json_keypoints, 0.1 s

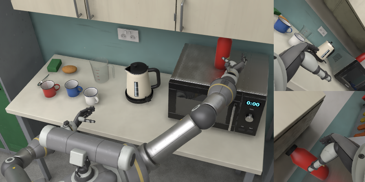R 398 -868 434, 96 -29 -1, -29 -96 -1, 81, tips 13 -11 103, 17 89 104, 4 90 106, -10 90 102, -23 85 87. L 641 -177 146, -30 -95 1, -95 30 -4, 81, tips 13 11 103, 17 -89 104, 4 -90 105, -11 -90 103, -23 -86 87. Camera -548 60 1368, 68 -29 -67, -43 -90 -5
{"right": {"points": [282.8, -833.5, 435.3, 412.2, -820.2, 434.4, 383.0, -916.4, 433.3], "thumb": [12.8, -10.9, 103.1], "index": [17.4, 89.2, 104.2], "middle": [3.7, 89.5, 105.6], "ring": [-10.4, 90.2, 102.4], "little": [-23.1, 85.3, 87.2]}, "left": {"points": [677.6, -62.6, 144.3, 593.2, -161.7, 143.6, 689.0, -192.2, 147.7], "thumb": [12.6, 10.8, 103.1], "index": [17.4, -89.2, 103.8], "middle": [3.6, -89.8, 105.5], "ring": [-11.0, -90.4, 102.5], "little": [-23.4, -86.5, 86.5]}}

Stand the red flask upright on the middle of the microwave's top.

{"done": true}
